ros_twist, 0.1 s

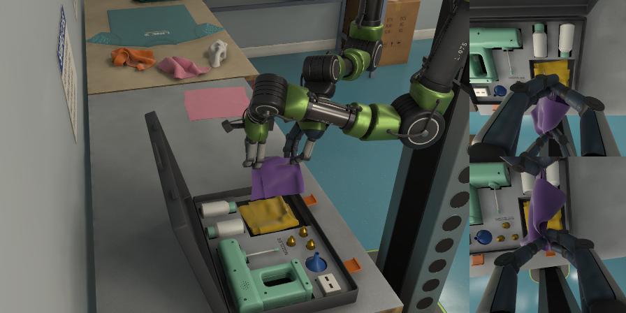R 394 76 200, 35 -10 -93, 5 -99 12, 0, tips 0 -9 143, 12 5 147, -12 10 145. L 509 89 203, 11 2 -99, -5 -100 -3, 0, tips 0 12 142, 12 8 143, -12 -1 143. Base. Camera 757 1035 884, -18 -81 -56, -98 21 0

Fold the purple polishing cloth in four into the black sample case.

right_twist: {linear: {x: -0.004, y: 0.078, z: -0.007}, angular: {x: 0.00, y: 0.00, z: 0.00}}
right_gripper: {position: 0.000}
right_thumb: {thumb_x: 0.000, thumb_y: 0.000, thumb_z: 0.000}
right_index: {index_x: 0.000, index_y: 0.000, index_z: 0.000}
right_middle: {middle_x: 0.000, middle_y: -0.019, middle_z: -0.009}
left_twist: {linear: {x: 0.003, y: 0.084, z: -0.010}, angular: {x: 0.00, y: 0.00, z: 0.00}}
left_gripper: {position: 0.000}
left_thumb: {thumb_x: 0.000, thumb_y: 0.000, thumb_z: 0.000}
left_index: {index_x: 0.000, index_y: 0.000, index_z: 0.000}
left_middle: {middle_x: 0.000, middle_y: 0.000, middle_z: 0.000}
cmd_vel: {linear: {x: 0.000, y: 0.000}, angular: {z: 0.00}}
